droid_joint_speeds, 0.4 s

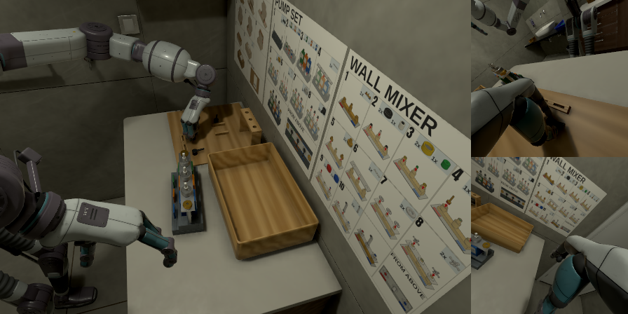R joints 61 60 -17 125 60 -99 38, 613 -354 1209, 1 0 -100, 100 0 1, 119, tips 21 -14 152, 30 130 154, 6 130 154. L joints 93 49 -89 69 121 -85 -105, 715 349 912, 1 0 -100, 49 87 1, 11, tips 21 -36 153, 23 -80 155, 9 -55 93. Torso joints 513. Camera 765 -637 1711, 10 72 -69, 99 -11 2

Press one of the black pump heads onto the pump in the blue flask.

[0.00, 0.00, 0.00, 0.00, 0.00, 0.00, 0.00, 0.00, 0.000, 0.000, 0.000, 0.000, 0.000, 0.000, 0.000, 0.000, 0.000, 0.00, 0.00, 0.00, 0.00, 0.00, 0.00, 0.00, 1.00, 0.002, -0.021, -0.006, 0.002, 0.023, -0.007, 0.000, 0.000, -0.005, 0.000]
